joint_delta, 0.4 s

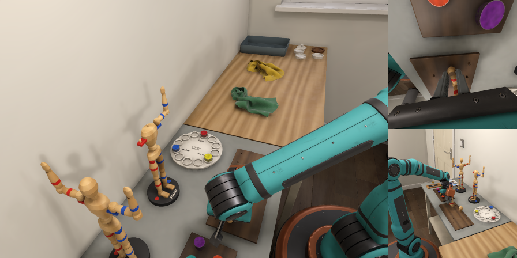R joints -37 -9 128 -20 70 122, 445 204 37, 8 -34 -94, 97 24 0, 18. Camera 324 562 679, 41 -66 -63, -88 -48 -7

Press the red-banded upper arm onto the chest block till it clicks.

R502456466484488238482
